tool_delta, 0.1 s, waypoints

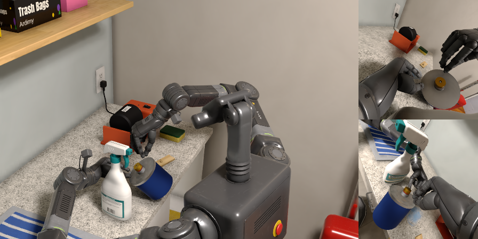R -77 791 1208, 0 100 0, -98 0 -22, 0, tips 15 41 125, 24 51 126, 6 51 125, -10 40 66, -22 39 60. L -133 862 1196, 91 36 19, 21 0 -98, 7, tips 13 -31 125, 15 -60 126, 7 -44 74, -10 -40 66, -22 -39 60. Base. Camera 1831, 3 48 88, 100 -5 0

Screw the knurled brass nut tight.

R500500500500500500501t501505498i499496498m500497499r500500497l501500497 L499500502501499499502t499502500i500500500m500500500r500500500l500500500 B500500500
